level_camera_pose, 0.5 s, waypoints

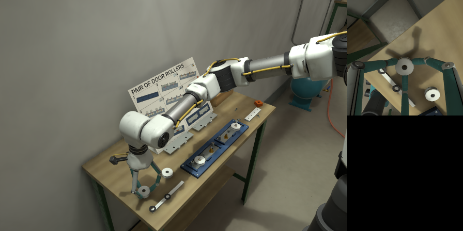R -117 765 586, -1 100 0, 30 0 95, 37, tips 0 -25 199, 21 12 199, -22 12 199. Base. Camera 801, -1 60 80, 100 1 0
R471691397499600500530500595037t500500500i500500500m500500500 B500500500

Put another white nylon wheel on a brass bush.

R509683431499600500530500595022t500510497i488494497m514492495
